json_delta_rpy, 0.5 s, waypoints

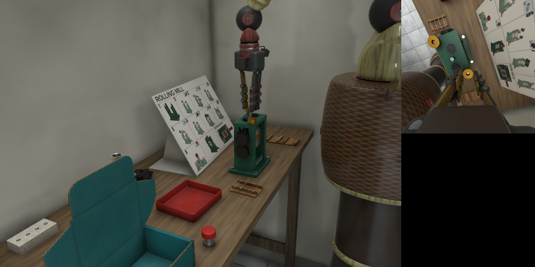R 422 122 210, -1 -1 -100, 97 -26 -1, 26. Camera -4 1128 490, 50 -80 -33, -85 -52 -5

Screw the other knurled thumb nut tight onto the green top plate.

{"arm": {"position": {"x": 2.8, "y": 1.8, "z": 0.3}, "rotation": {"roll": 0.0, "pitch": -0.3, "yaw": -66.4}, "grip": 0.11}}
